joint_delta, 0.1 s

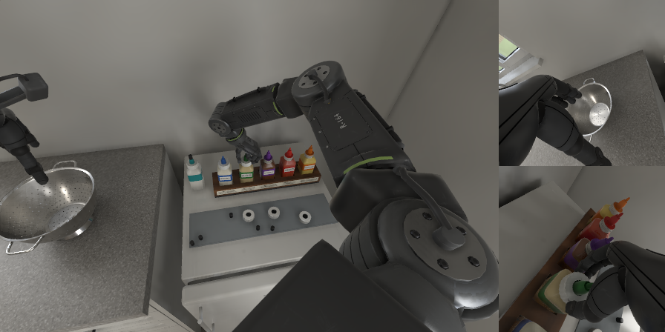R joints 93 45 -127 72 89 -81 150, 526 -409 134, 9 15 -98, -53 -83 -17, 33, tips 10 16 104, 21 61 105, 6 62 105, -8 36 47, -18 35 43. L joints 135 23 -116 107 -89 66 -98, 510 31 448, 0 0 -100, -100 0 0, 81, tips 13 10 103, 18 -89 104, 3 -90 105, -11 -90 102, -24 -88 86. Torso joints 870. Base. Head -42 47. Camera 114 -55 689, 51 -45 -73, -67 -75 0

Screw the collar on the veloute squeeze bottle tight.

R498481488460554490547485t513525492i497487497m499488496r500499501l500500500 L499501499501498498502500 T502 B500500500 E500499
